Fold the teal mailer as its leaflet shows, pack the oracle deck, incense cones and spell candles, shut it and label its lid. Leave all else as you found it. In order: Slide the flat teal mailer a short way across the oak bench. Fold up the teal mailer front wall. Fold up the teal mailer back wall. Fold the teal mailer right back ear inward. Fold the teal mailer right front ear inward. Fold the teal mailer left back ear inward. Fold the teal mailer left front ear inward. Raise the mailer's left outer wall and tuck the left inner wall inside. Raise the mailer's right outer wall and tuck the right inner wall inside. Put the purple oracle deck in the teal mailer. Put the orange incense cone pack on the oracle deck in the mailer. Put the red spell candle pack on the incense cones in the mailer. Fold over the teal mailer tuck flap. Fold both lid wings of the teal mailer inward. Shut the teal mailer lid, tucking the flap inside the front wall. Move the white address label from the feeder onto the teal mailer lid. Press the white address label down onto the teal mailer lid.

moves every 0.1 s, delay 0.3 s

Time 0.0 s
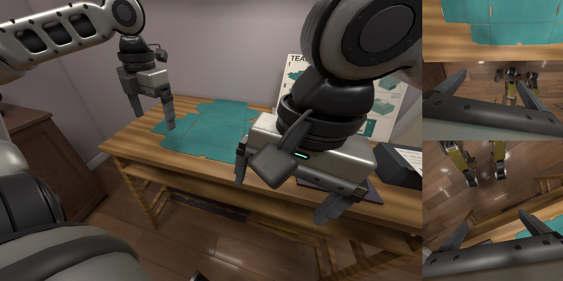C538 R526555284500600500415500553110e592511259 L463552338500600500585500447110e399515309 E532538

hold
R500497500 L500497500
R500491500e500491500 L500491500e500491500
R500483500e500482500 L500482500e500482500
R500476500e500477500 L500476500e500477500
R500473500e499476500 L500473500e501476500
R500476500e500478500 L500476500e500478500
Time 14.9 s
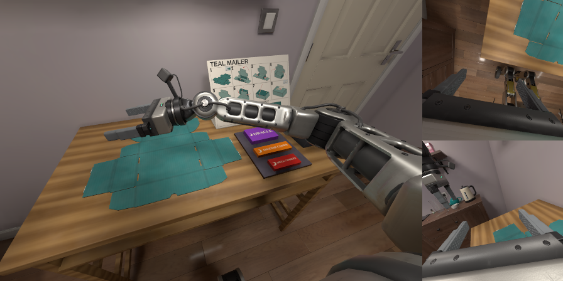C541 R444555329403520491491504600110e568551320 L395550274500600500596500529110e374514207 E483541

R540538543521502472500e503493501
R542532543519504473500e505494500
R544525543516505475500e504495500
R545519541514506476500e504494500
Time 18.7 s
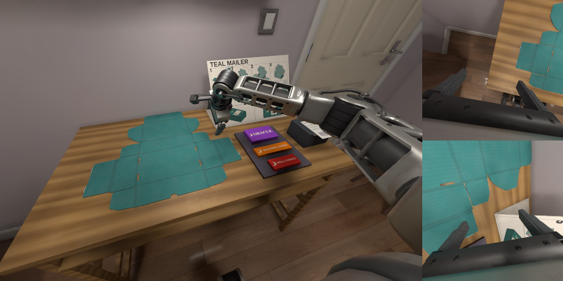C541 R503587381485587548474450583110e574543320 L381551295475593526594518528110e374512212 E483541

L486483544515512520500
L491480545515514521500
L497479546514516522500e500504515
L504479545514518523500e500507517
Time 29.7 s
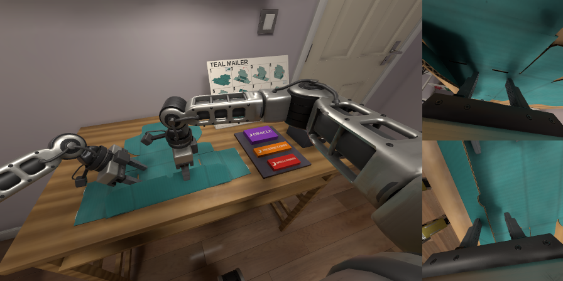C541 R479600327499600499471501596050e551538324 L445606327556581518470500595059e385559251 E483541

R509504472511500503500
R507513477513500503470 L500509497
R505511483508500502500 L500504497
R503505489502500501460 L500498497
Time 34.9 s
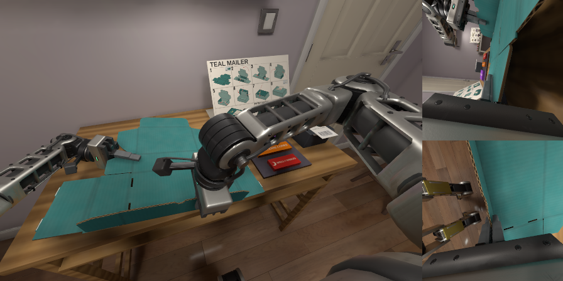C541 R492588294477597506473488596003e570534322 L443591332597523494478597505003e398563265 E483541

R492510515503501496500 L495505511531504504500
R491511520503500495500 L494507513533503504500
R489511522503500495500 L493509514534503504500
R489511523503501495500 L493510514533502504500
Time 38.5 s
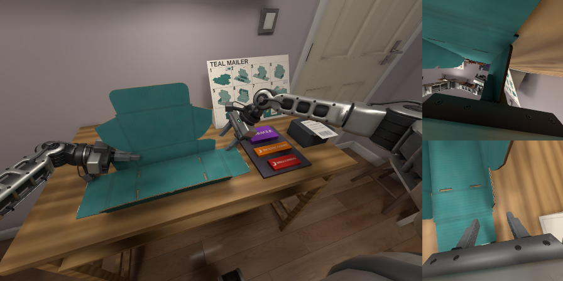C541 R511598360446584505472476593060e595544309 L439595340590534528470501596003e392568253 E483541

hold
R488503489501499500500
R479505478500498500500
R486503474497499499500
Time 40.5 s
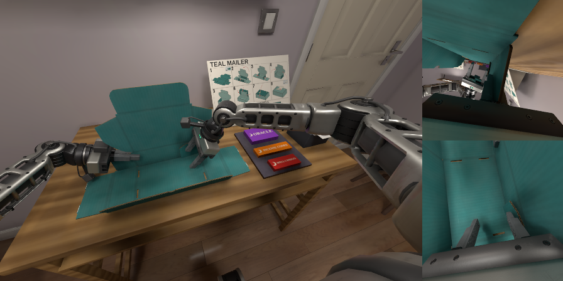C541 R481600341447585502470479593060e579545318 L439595340590534528470500595003e392568253 E483541

R539477495498500499460
R545474502492500491500
R550475502487501483500
R551478491485500480500
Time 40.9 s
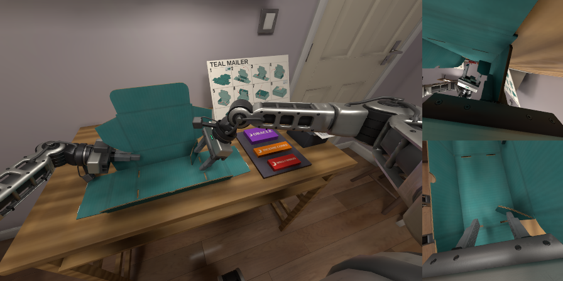C541 R492595336447585502470479593060e588544314 L439595340590534527471500596003e392568253 E483541

R550484477485500480500
R542493464489499482500
R532504455492498484500e513493491
R521518455495499488500e508498493
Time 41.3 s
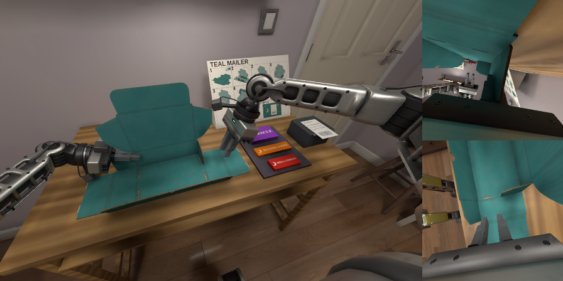C541 R513585334467593486469503595020e595536310 L439595340590534527471500596003e392568253 E483541

R508529461496499491500
R490530474
R474523489
R471513513503500501500
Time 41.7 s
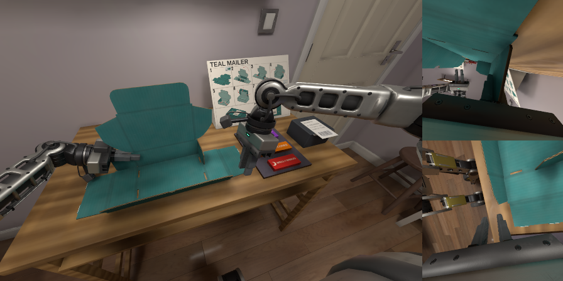C541 R525589316487596477470519594020e600533307 L439595340590534527471500596003e392568253 E483541

R476505531507500502520
R484500527
R489499515502500501540
R490499507
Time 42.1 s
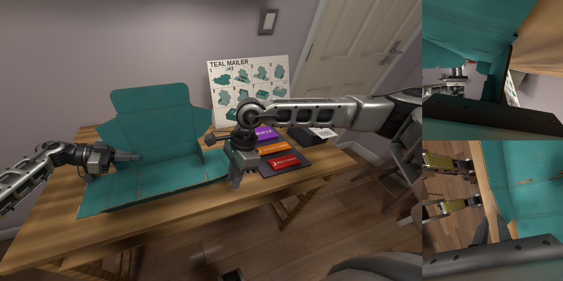C541 R515598316489597478470518594020e593538312 L439595340590534528471500596003e392568253 E483541

R487498504501500500520
R483499500503500501500
R480500497506500502500
R478501494507500503500
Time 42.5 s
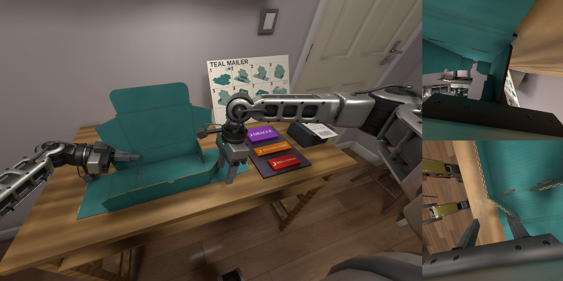C541 R510598322488597481470514594074e587538315 L439595340590534528470500595003e392568253 E483541

R477502494507500503490
R479503495507500503500
R480503494508500502460e484497506
R481502492509500498460
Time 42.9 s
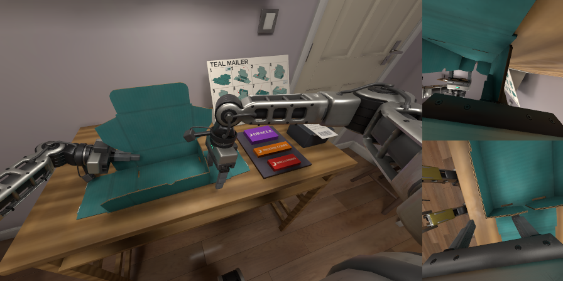C541 R501598321485598490470505595080e582538318 L439595340590534527471500596003e392568253 E483541

R482500491509500494460
R488499494506500495500
R494498499503500499500 L502501500
hold
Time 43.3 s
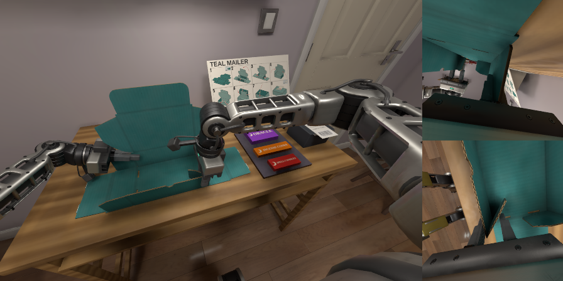C541 R493598318486599502469494595016e574537321 L439595340590534527471500596003e392568253 E483541

R498498501500499500540
R499490502499499499540
R502480505499499497540
R507469512497499493521
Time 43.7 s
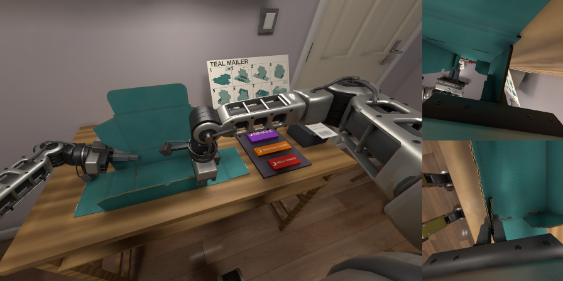C541 R491598317489599505471491595007e568536322 L438595340590534527471500596003e392568253 E483541

R510463520495499490533
R511474534
R512491543499500498500
R508506534
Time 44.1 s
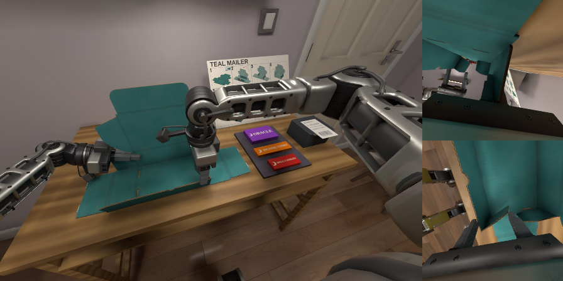C541 R493588320496600502469497595081e567532322 L439595340590534527471500596003e392568253 E483541

R501513518500500499495
R497515508
R497513506501500500485
R498512507
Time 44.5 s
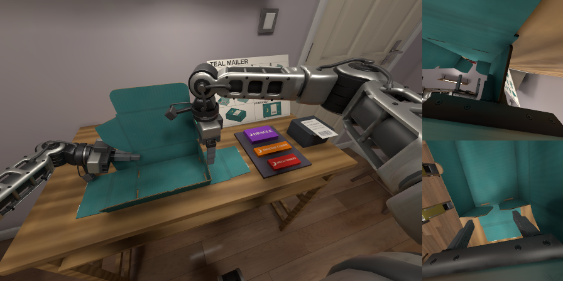C541 R496585335500600500469500595085e568529322 L439595340590534527471500596003e392568253 E483541

R499513506
R500514502
R501514499500500500489
R501513497
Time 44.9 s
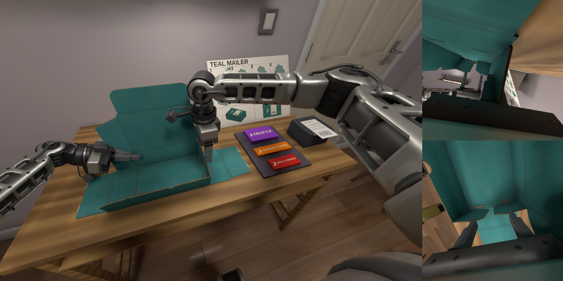C541 R495589338500600500469500595069e566531323 L439595340590534527471500596003e392568253 E483541

hold
R501510498
hold
hold
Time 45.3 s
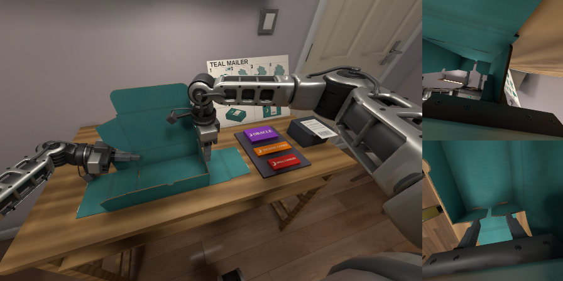C541 R495591339499600500470499595056e565532323 L439595340590534527471500596003e392568254 E483541

L501501501500499500527
L502501501500498500540
L502500501500498500531
L501500501
hold
L497501499501500502515
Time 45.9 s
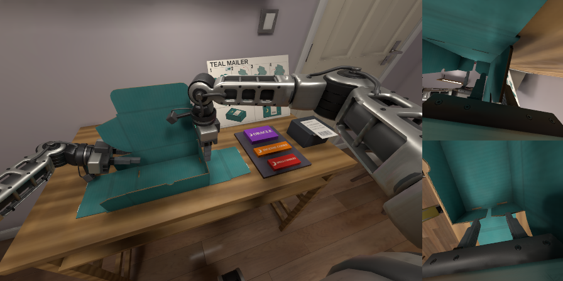C541 R495591339499600501470499595056e566532323 L439595340589535528470500595043e392568253 E483541

L483501488502500512500
L468501479504499524500
L464507481506496534500
L471514488506494538500
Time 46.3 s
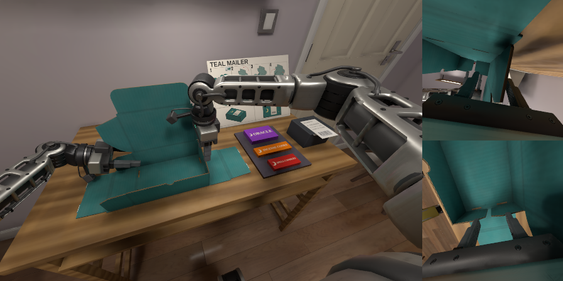C541 R495591339499600501470499595056e566532323 L439595340589536529469499595060e391568252 E483541

L486513488500494534500
L499507485495494527500
L505502483493496515500
L508500481493499504500e496490497
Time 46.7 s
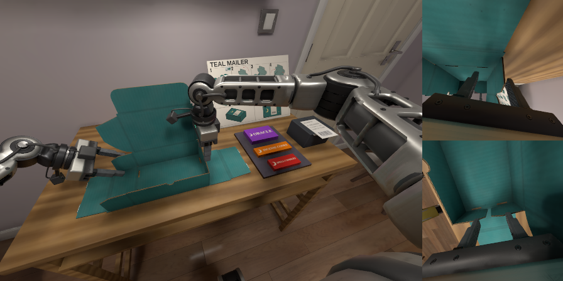C541 R495591339499600501470498595056e566532323 L426599332563569537469478593060e381558241 E483541

L512500481e496494493
L517500482498500499500
L524500487
L527501492
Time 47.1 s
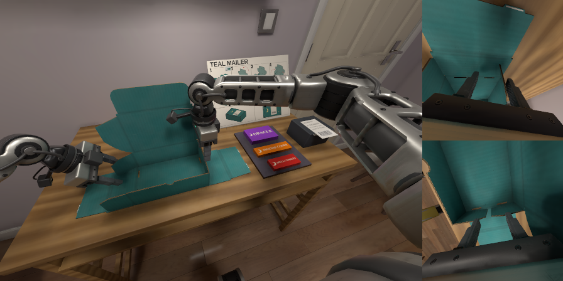C541 R495591339499600501470499595056e566532323 L427600325541585534470478593060e378552239 E483541

L529501499
L528500507
L526499515
L522500521
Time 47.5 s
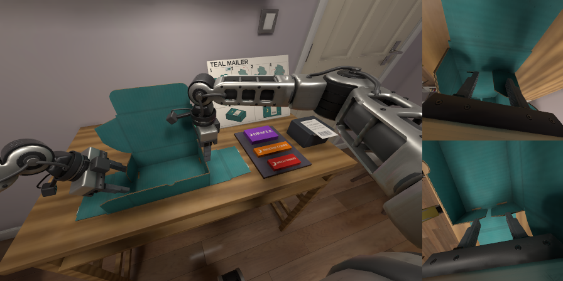C541 R494591339498600501469499595056e566532323 L436600319542585532470479593060e378552238 E483541

L515501525
L508501525
L503500519
L500500509
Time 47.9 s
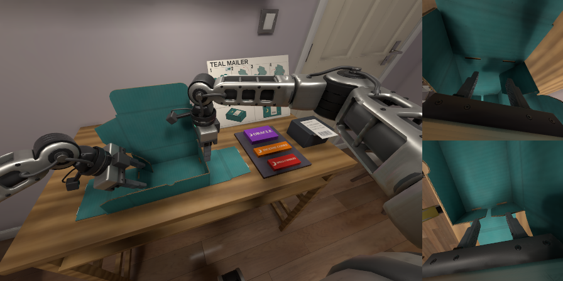C541 R494591339498600501469498595056e566532323 L447600324542585532470480593060e382555248 E483541

L496498490
L491494473
L480485468
L470477473498500500460
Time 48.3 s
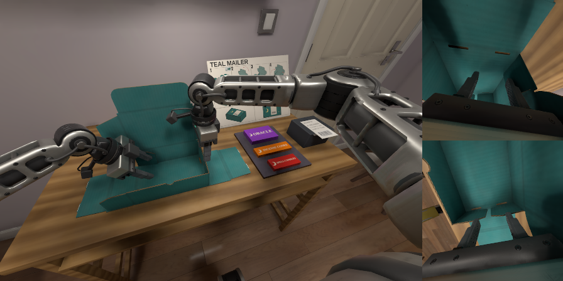C541 R494591339498600501470498595057e566532323 L450600331542585532470480593059e386556254 E483541

L462474476489500503500
L459475473480500506500
L464478463476500507500
L473484453476500508500
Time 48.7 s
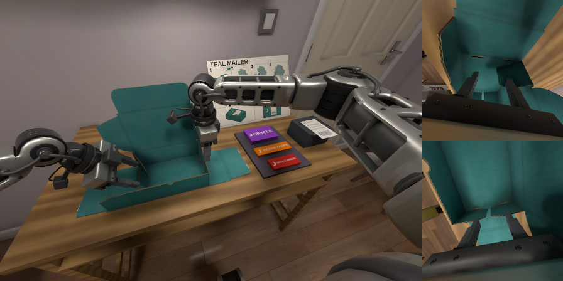C541 R494591339498600501470498595056e566532323 L442594320542585532470480593058e379551242 E483541

L487494447480500508500
L500504445484501508500
L510518452488502507500e496498487
L516529464492501505500
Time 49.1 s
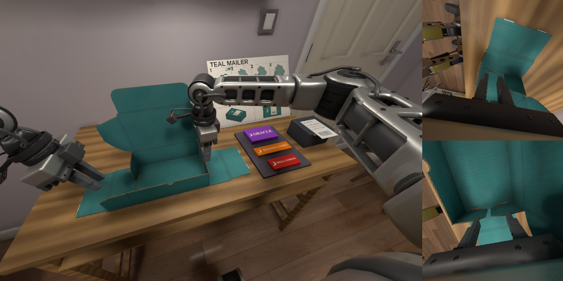C541 R494591339498600501470498595056e566532323 L427585304533594504470506595020e376543239 E483541

L523530486
L527524507
L516514528502501501500
L502505539506500502520
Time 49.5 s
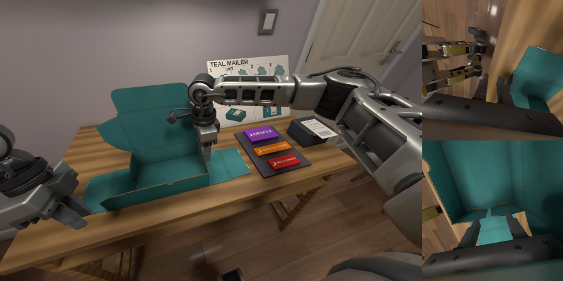C541 R494591339498600501470498595056e566532323 L430591284523596487470520593020e374543233 E483541

L497500532505500502500
L499499519502500501536
L503498513501500500500
L508498512501500500520
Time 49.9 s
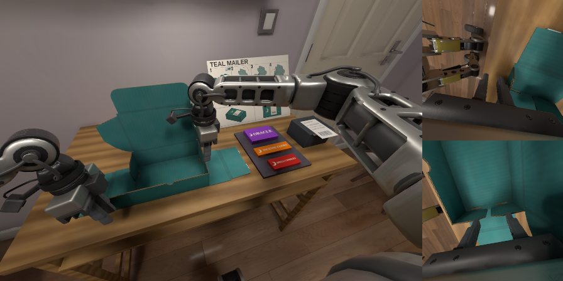C541 R494591339498600501470498595056e566532323 L437598293521597490470516594024e378547244 E483541

L514499511503500501500
L518501509505500501500
L521502509507500502500
L522504510507500502490
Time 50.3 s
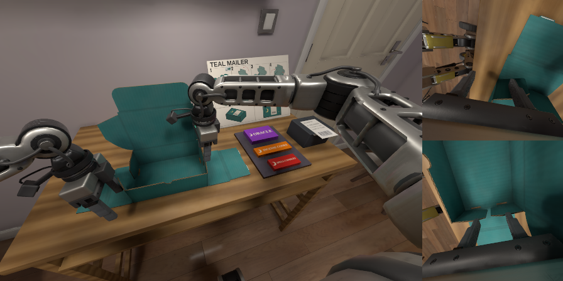C541 R495591339498600502470498595056e566532323 L438597300521598492470514594080e381548249 E483541

L521504509508500502500
L520503507508500503460
L520502505506500507460
L519500504504500510460
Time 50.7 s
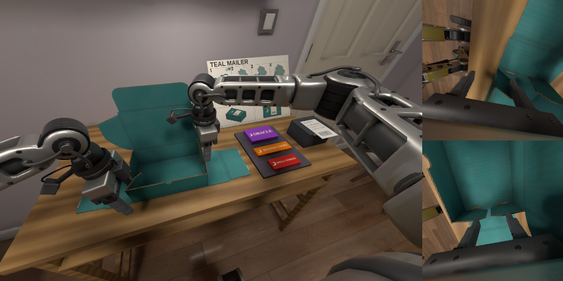C541 R495591339498600501470498595056e566532323 L446598304518598501469504595069e384549254 E483541

L512499502502500507500
L504499501
hold
L500499501500500500540
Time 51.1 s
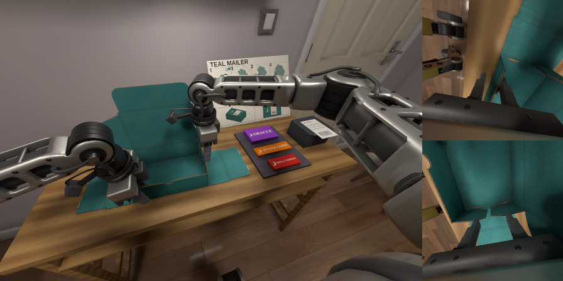C541 R494591339498600501469498595056e566532323 L455598306508599511469492595030e390550262 E483541

L498491501499500501500
L494481503497500502540
L488469506493500503521
L481464508490502505460
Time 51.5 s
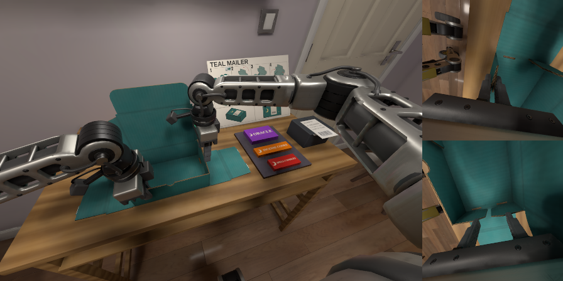C541 R494591339499600501469499595057e566532323 L456598306506599511469491595014e391550264 E483541

L468477506493514504460
L457496502498527501460
L451505499500532500466
L452506499500533500500
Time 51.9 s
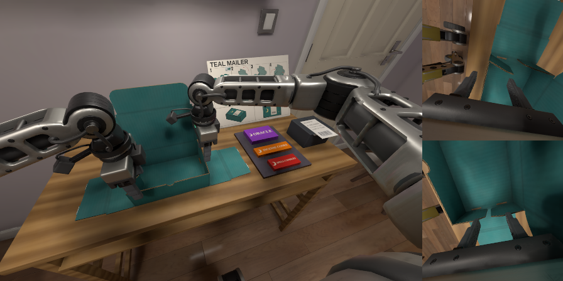C541 R494591339498600501469498595056e566532323 L451586308501600502470498595065e392543267 E483541

L454506500500534500500
L456507500500534501500
L458509501500534501500
L461511501500534500500
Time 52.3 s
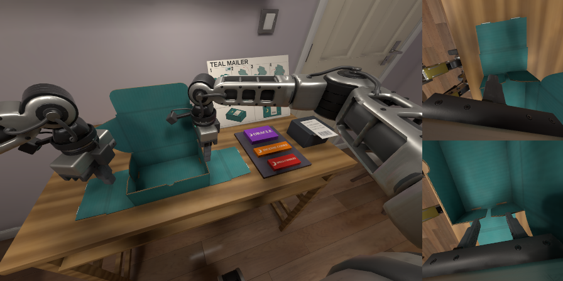C541 R494591339498600501469498595056e566532323 L432585308500600500514500599000e383541256 E483541

L465513502500534500500
L469515503500534501500
L471518504500533501500e497499492
L474521504500532500500
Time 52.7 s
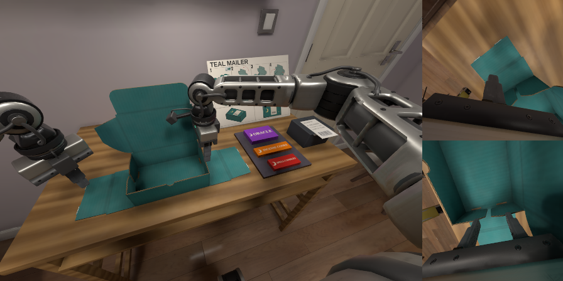C541 R494591339498600501469498595056e566532323 L413589308501600500560499580000e378541245 E483541

L483524503500523500500
L492525502500513500500
L497516502500506500500
L499506501
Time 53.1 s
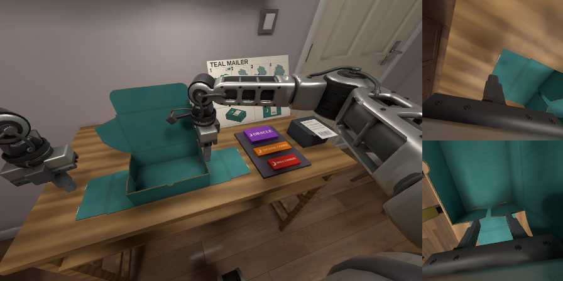C541 R494591339498600501469498595056e566532323 L401596309500600500591500542000e376541241 E483541

hold
hold
L500508499
L501515498
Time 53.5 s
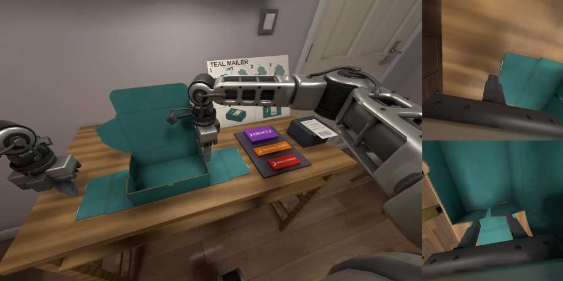C541 R494591339498600501469498595056e566532323 L398603309501600500595499530000e376543241 E483541

L502513499
L504507501
R503510499 L508503503
R505510499 L510501504
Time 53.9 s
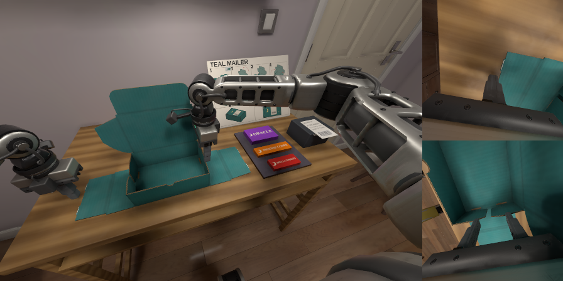C541 R494591339498600501469498595056e566532323 L399606309500600500595500531000e376544241 E483541

R505510500 L508498504500500498500
R504510499 L506495503501501496500
R503510499 L505492503503501492500
L505490503504500488500
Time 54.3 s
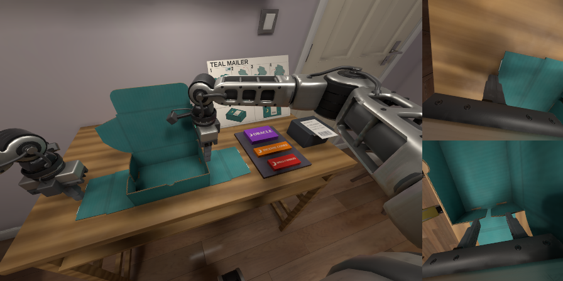C541 R495591339498600501469498595056e566532323 L401608309500600500595500531000e377545242 E483541

R504510499 L506488503505500484500
L507487503506500481500
R503510499 L507486503507500479500
R504510499 L509485504508500478520
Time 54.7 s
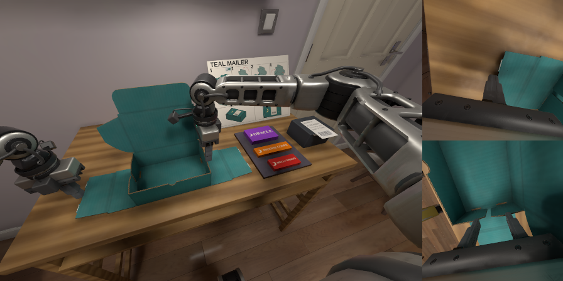C541 R496591339498600501469498595056e567532323 L402605310510599503595490531000e376545239 E483541

L509487505511501480500
R503511499 L512488506513501483537
R503510499 L523486509513501490500
L537483514511501497515
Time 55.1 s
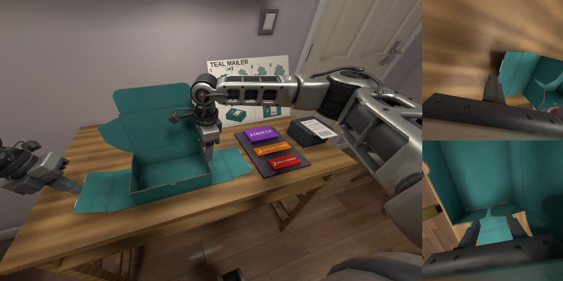C541 R496591340498600501469498595056e567532323 L404599310538592512587461528008e374545232 E483541

R504510499 L550486518509500501500
L556492520509500502500e504503519
R504510499 L552497518509501503500
R505510499 L546498515508500503500
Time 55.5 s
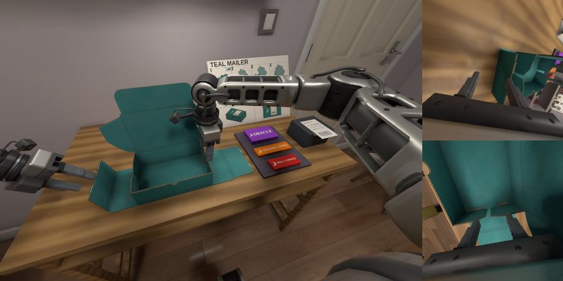C541 R496591340498600501469498595056e568533323 L413593314551582527581444518059e374545228 E483541

R505510500 L540498513507499505500
R505510500 L537499512505498509497
R507510500 L531501510503497512500
R508510500 L523502508502496512500
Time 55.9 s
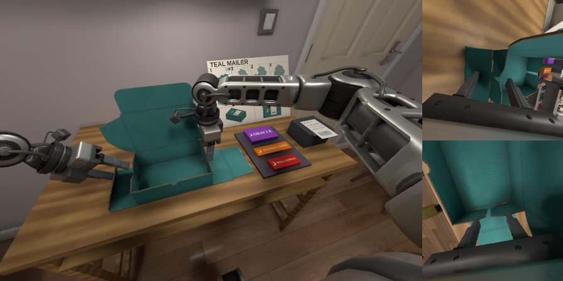C541 R497591340498600501469498595056e568533323 L435590321547580538583445511060e376547236 E483541

R507510500 L513503506501496509500
R506510500 L506504504500497506497
L500508502498497507500
L499511501497496509492
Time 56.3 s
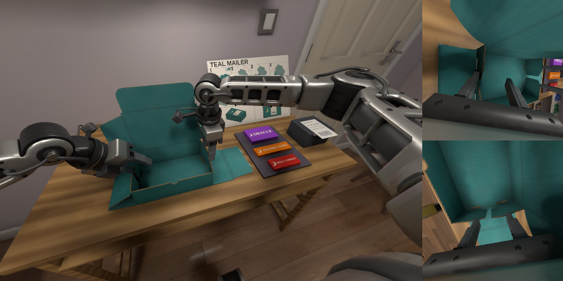C541 R498591340498600501469498595057e569533322 L448590325532584544590459512057e381548249 E483541

L497514501498495511500
L496514501499495512500
L498509501500497508500
hold
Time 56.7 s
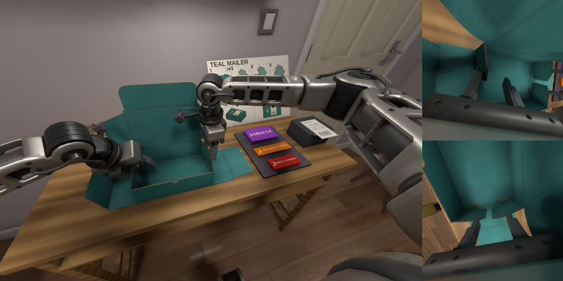C541 R499591340498600501469498595057e570533322 L450593326520588544594470517046e384549255 E483541

hold
R501509498 L500487500
R500509498 L496472499
R499509497 L481463495499501497500
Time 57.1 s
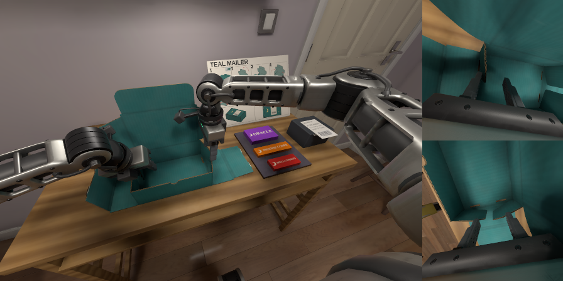C541 R499591340498600501469498595057e570533322 L449597326508589544596481522046e387549258 E483541

R498509497 L464465488497503493460
R498509497 L450477483495503490460
R497509497 L442491480494503489465
R498509497498500499500 L438501480492503489500
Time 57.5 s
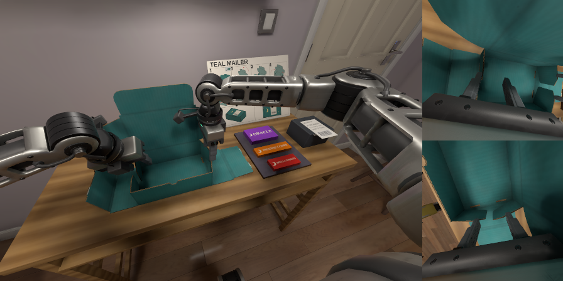C541 R499591340498600502469498595056e569533322 L445587325509589544595479521046e384545256 E483541

L439508480490502489500
R500510498 L443518480488502487500
L451528482488502486500
L470533489489501488500
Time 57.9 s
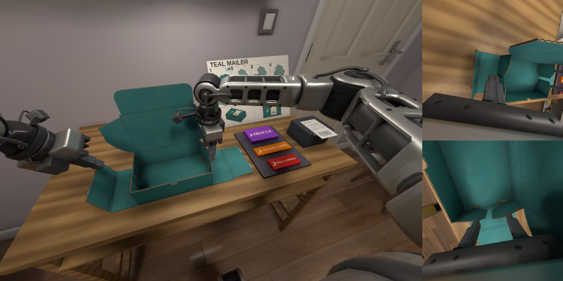C541 R498591340499600501470498595056e569533323 L421581316525590535592467519000e374540234 E483541

L489531496491501490500e502507509
L499520500
L499507501498500499500
hold
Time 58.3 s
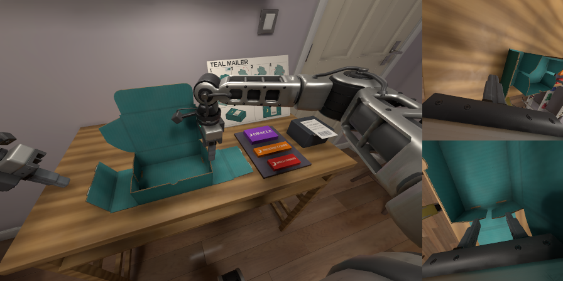C541 R498591340499600501470499595056e569533323 L401591309543588519585453524000e373542227 E483541

hold
hold
hold
L500501502
